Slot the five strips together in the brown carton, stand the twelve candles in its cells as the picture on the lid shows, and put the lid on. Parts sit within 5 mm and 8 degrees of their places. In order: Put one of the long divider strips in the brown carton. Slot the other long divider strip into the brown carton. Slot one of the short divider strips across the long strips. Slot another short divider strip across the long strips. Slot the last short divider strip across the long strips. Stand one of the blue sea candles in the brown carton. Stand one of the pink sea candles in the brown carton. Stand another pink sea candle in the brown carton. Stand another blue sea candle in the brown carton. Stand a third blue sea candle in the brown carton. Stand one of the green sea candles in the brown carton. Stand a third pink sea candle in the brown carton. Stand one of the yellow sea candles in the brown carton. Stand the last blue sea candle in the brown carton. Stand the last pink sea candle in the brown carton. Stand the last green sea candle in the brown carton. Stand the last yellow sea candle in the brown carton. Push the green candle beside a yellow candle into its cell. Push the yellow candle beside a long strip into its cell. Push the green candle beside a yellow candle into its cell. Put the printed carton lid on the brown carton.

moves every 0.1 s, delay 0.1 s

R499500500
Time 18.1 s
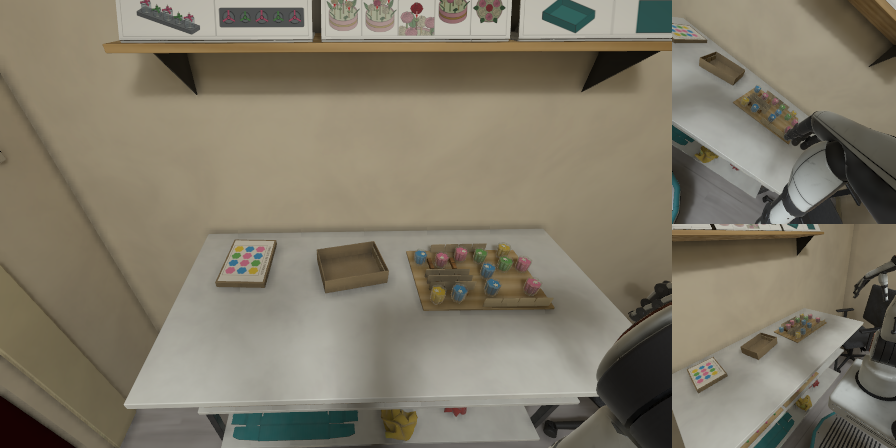C537 R643617313500600500495500600136t521485675i530648677m506649678r482650673l460647646e550538261

hold
Ri501500500m501500500r500485502l500497502
Ri503500500m502500500r501441491l502469509
Ri503500500m503500500r502416458l509424494
Rr503430424l510414454
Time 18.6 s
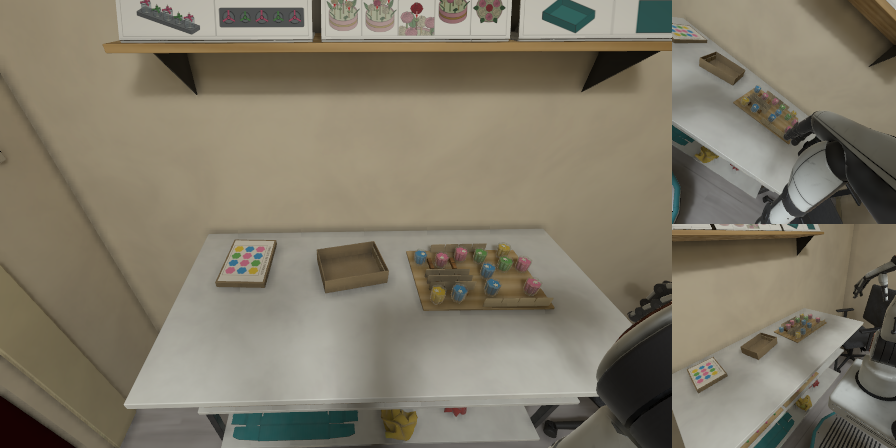C538 R643617313500600500495500600136t521485675i532648677m508649678r483588661l464608655e550538261

Rr502469435l506446436
Rr501494471l501486452
Ri501500500r501500497l500501478
Ri501498501r501500496l501501493
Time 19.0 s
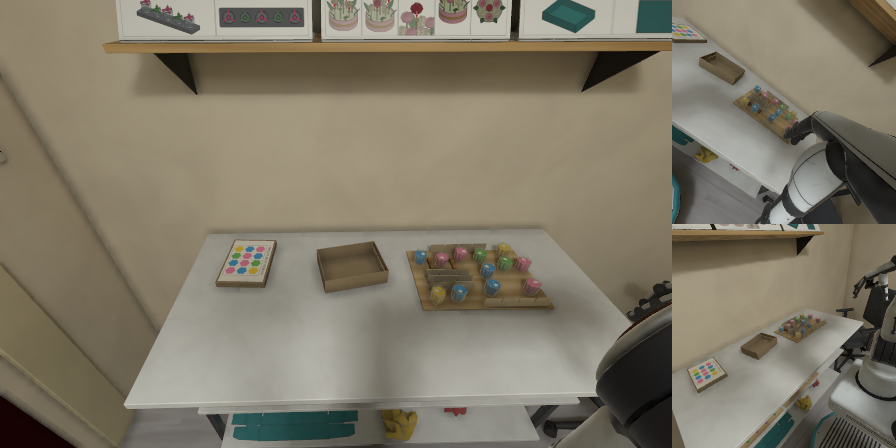C537 R643617313500600500495500600136t521484675i533648677m509649678r485556600l469555589e550538261

R499499500t500506501i500491501m500494500l501501495
R499497500t500511502i500486501m500488500
Rt500512501i500488500m500488500
Rt500513500i500490499m500488500
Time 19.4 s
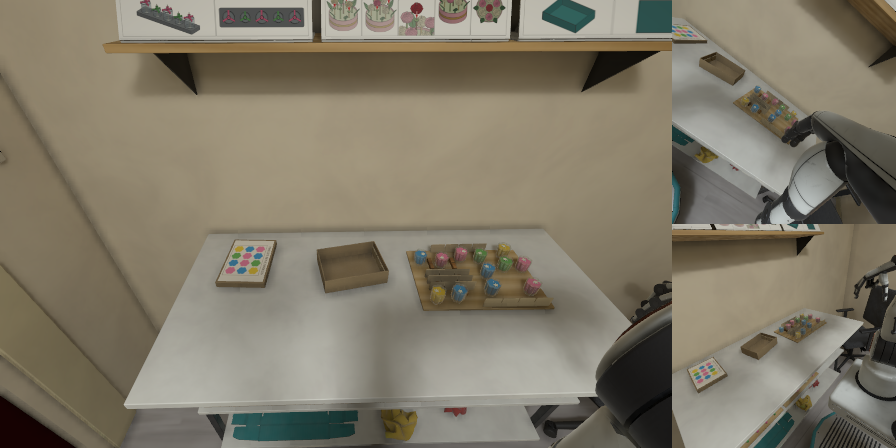C537 R643617313500600500495500600120t521495677i534634678m509638678r486557594l470556585e550538261

Rt500510500i500489500m500488500
Rt500511500i500488500m500488500
Rt500512500i500487500m500488500
Rt500510500i500488500m500488500 B501501500
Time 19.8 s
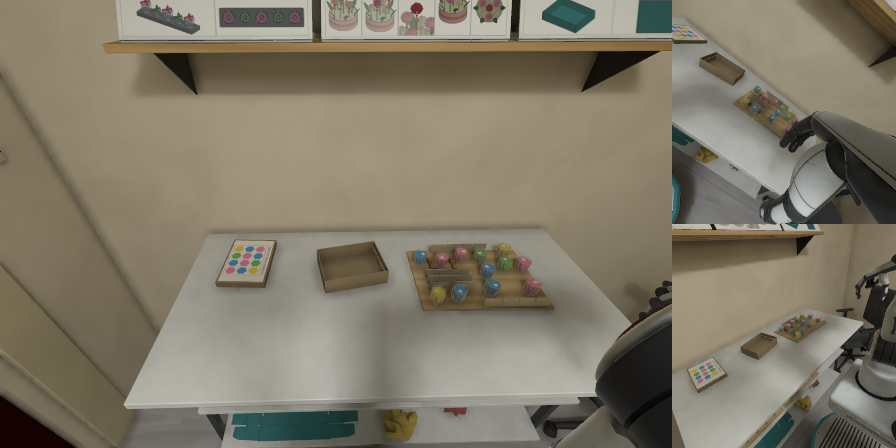C537 R643617313500600500495500600091t522509677i533620678m509623678r486557594l470556585e550538261

Rt500510500i500488500m500488500 B507507498
Rt500510500i500488500m500488500 B517518495
Rt500510500i500488500m500488500 B527528492
R497499503t500510500i500488500m500488500 B533534491
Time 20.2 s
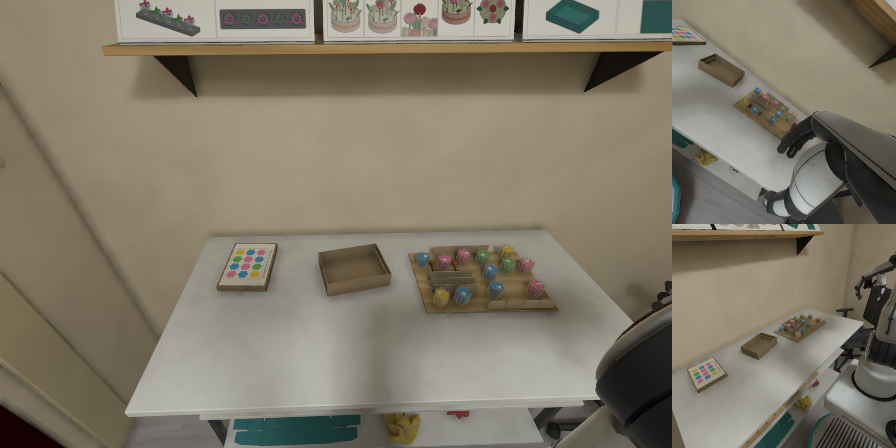C537 R642617313499600501495499600063t521522677i533604678m509608678r486557594l470556585e549538262

Rt500510500i500488500m500488500 B532534491
Rt500510500i500488500m500488500 B526528492
Rt500511500i500488500m500488500 B516517495
Rt500511500i500494500m500488500
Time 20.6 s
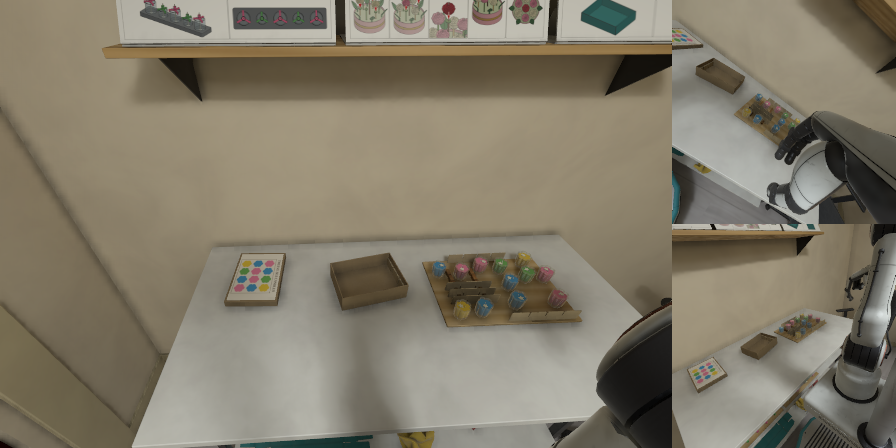C538 R643617313500600500495500600035t522534677i534589678m509592678r486557594l470556585e551538260

Rt500512500i500494500m500495500
Rt500512500i500497500m500495500
Rt500505499i500495499m500497499r500500499
Rt500501500i500499500m500499500
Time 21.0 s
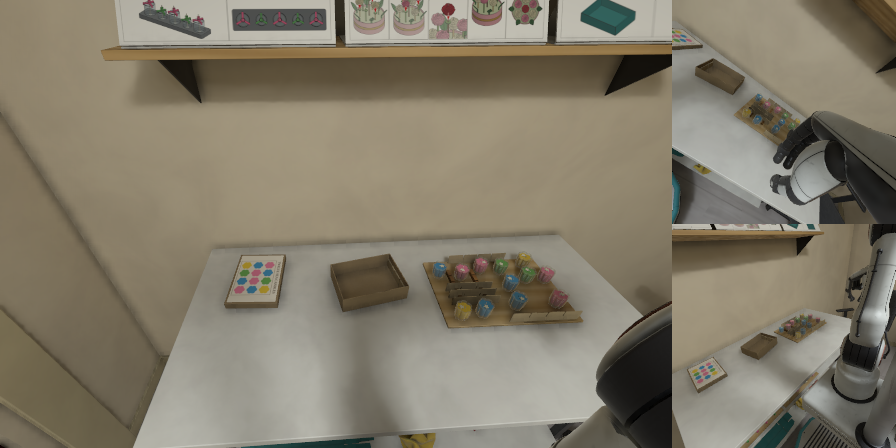C537 R643617313500600500495500600015t522548677i534583678m509584678r486557594l470556585e550538261

Rt500503499i500499499m500499499
Rt501512497i499496499m500495498r500501497l500500498
Rt500503500i500501500m500499500r499500500l501500500
Rt500504499i500499500m500498500r500500499l500500499
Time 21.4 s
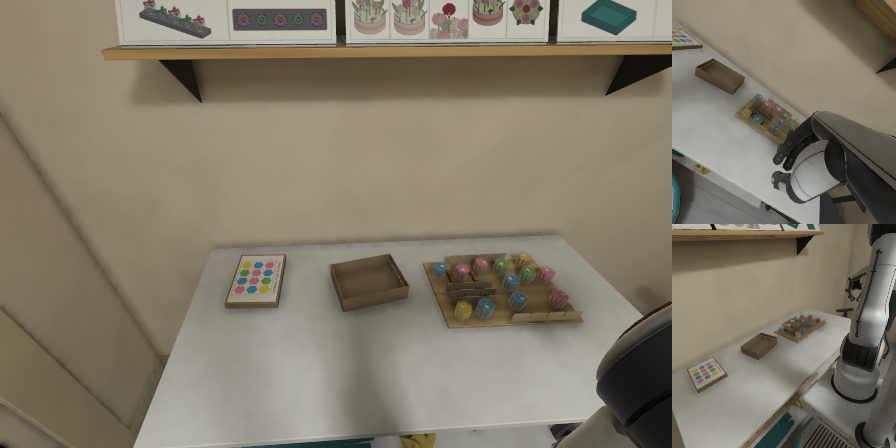C537 R643617313500600500495500600004t522555675i533580677m509581677r486557592l470556583e550538261

Rt499495502i501503501m500503502r500500502l500500501
R499501500m500502501
R499506500e500507500
R499514500i500501500e500515500
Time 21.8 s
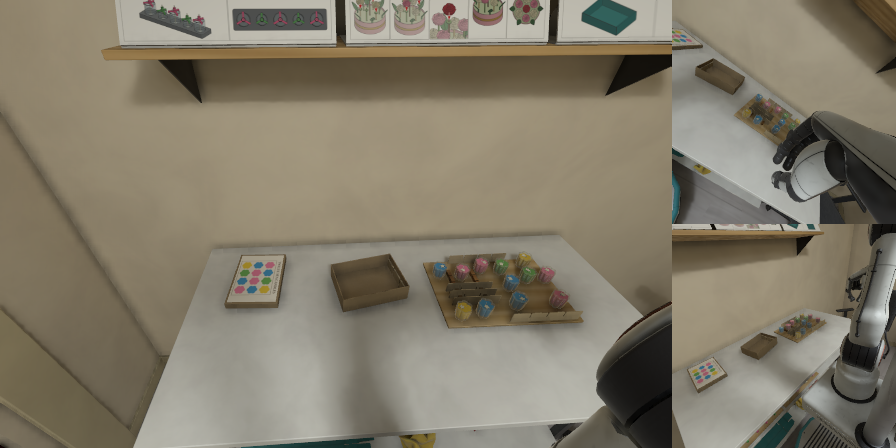C537 R643617313500600500495500600012t521550677i534583678m509583678r486557594l469556584e550538261

R499521500e500520500
R500525500e501520500
R500524500e501520500
R499519500e500520500
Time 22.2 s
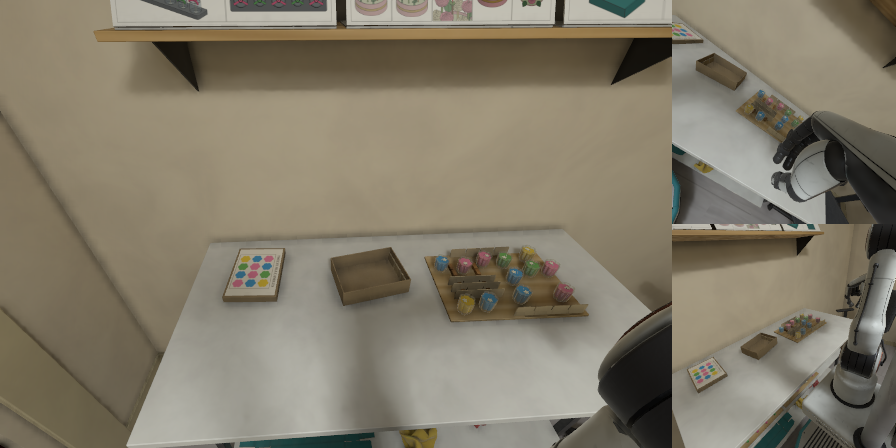C538 R643619313499600500495500600012t521550677i534583678m509584678r486557594l469556584e550538261

R499518500e499520500
R499518500e500520500
R499514501e499520500
R499507501e499514500
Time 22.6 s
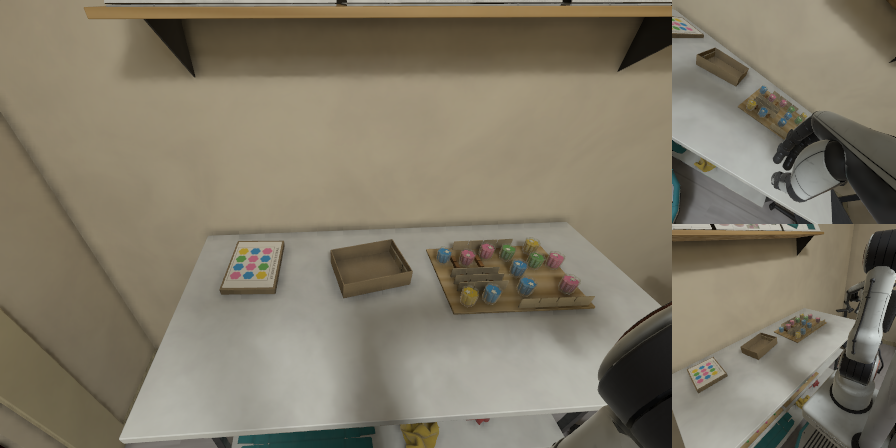C537 R643618313500600500495500600012t521550677i534583678m509584678r486557594l469556584e550538261

R499501500
hold
hold
hold
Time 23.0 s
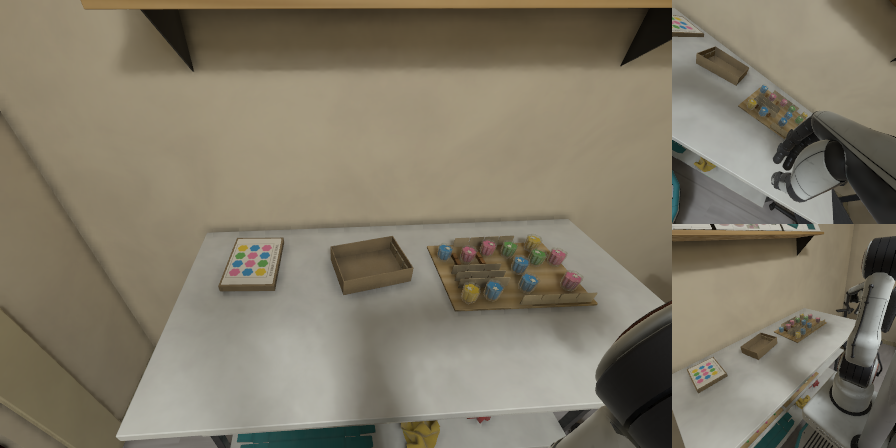C537 R643617313500600500495500600012t521550677i534583678m509584678r486557594l469556584e550538261

R497499511
R495499523
R492499537
R490500547501500500500
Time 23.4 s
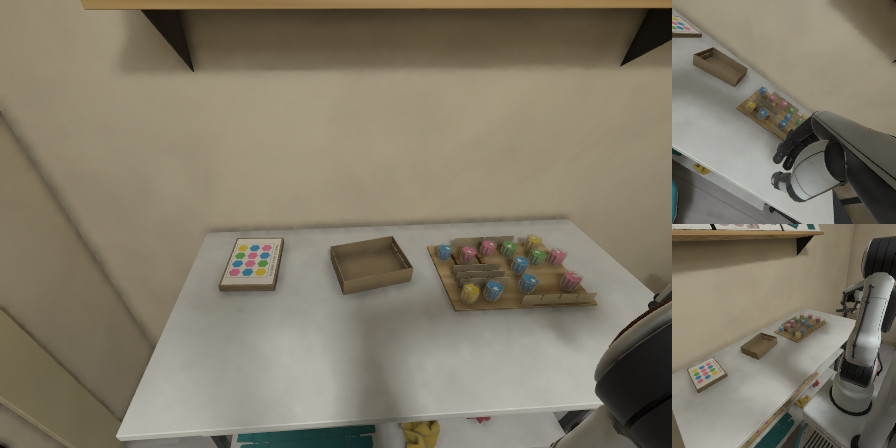C537 R641616322499600500495500600012t521550677i534583678m509584678r486557594l469556584e550538262

R489500553
R489501553502500499500
R489501552
R488502553
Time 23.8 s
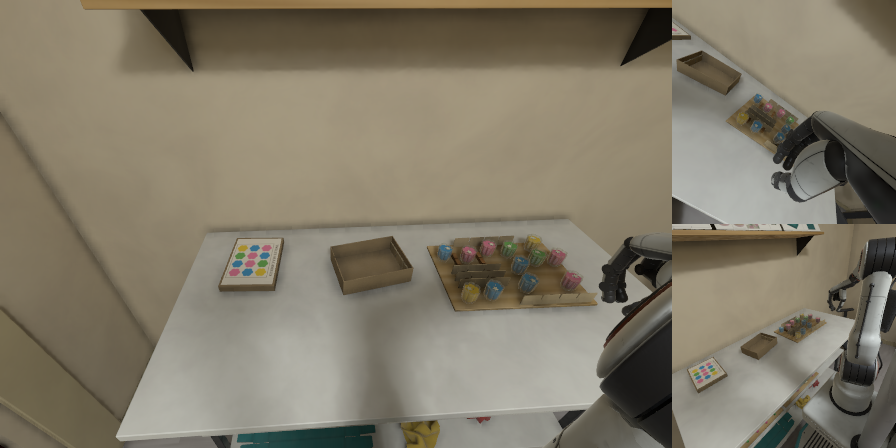C538 R637617345499600500495500600012t521550677i534583678m509584678r486557594l469556584e553539266

R489503553
R489504552503501499500
R489504553
R488504553
